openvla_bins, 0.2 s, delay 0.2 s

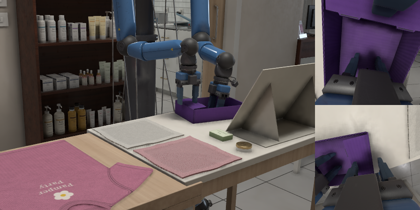R 125 -18 1679, -1 97 26, -91 10 -40, 60. L 248 27 1748, -19 97 18, -41 -24 88, 49. Base. Camera 1272, 2 -97 -26

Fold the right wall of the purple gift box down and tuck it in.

128 133 130 126 128 128 149 128 128 128 128 128 128 135 128 128 128
